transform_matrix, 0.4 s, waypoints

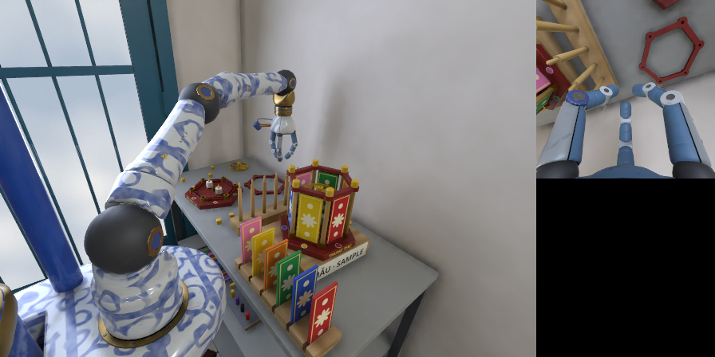R 603 270 192, 1 0 -100, 79 61 1, 24, tips 0 -20 147, 17 10 147, -17 10 146. Base. Camera 52 -404 542, 53 72 -46, 81 -58 2
matrix: -0.614 0.789 0.006 0.603 0.789 0.614 0.004 0.270 0.000 0.007 -1.000 0.192; gripper: 0.024; thumb: 0.000 -0.020 0.147; index: 0.017 0.010 0.147; middle: -0.017 0.010 0.146
base: 0.000 0.000 0.000

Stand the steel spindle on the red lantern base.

matrix: -0.643 0.766 0.012 0.655 0.766 0.643 0.001 0.187 -0.007 0.010 -1.000 0.201
